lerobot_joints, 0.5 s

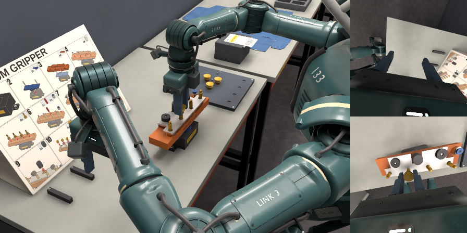R joints 92 9 -83 87 -88 98 -102, 439 30 122, 0 0 -100, 1 -100 0, 24. L joints 91 67 -72 102 93 -108 -56, 435 362 171, 1 1 -100, 100 -2 1, 76. Torso joints 253. Base. Camera 76 758 699, 37 -71 -60, -89 -46 0
{"right_j1.pos": 91.8, "right_j2.pos": 8.8, "right_j3.pos": -82.6, "right_j4.pos": 86.8, "right_j5.pos": -88.5, "right_j6.pos": 98.0, "right_j7.pos": -102.1, "right_grip.pos": 22, "left_j1.pos": 90.7, "left_j2.pos": 67.0, "left_j3.pos": -72.0, "left_j4.pos": 101.5, "left_j5.pos": 93.0, "left_j6.pos": -108.2, "left_j7.pos": -56.2, "left_grip.pos": 69, "t1.pos": 253.0, "forward.pos": 0.0, "left.pos": 0.0, "turn_left.pos": 0.0}

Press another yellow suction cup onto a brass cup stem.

{"right_j1.pos": 92.4, "right_j2.pos": 8.7, "right_j3.pos": -82.2, "right_j4.pos": 86.6, "right_j5.pos": -88.0, "right_j6.pos": 98.5, "right_j7.pos": -102.1, "right_grip.pos": 35, "left_j1.pos": 90.7, "left_j2.pos": 67.0, "left_j3.pos": -72.0, "left_j4.pos": 101.6, "left_j5.pos": 93.1, "left_j6.pos": -108.2, "left_j7.pos": -56.2, "left_grip.pos": 69, "t1.pos": 253.1, "forward.pos": 0.1, "left.pos": -0.1, "turn_left.pos": 0.0}
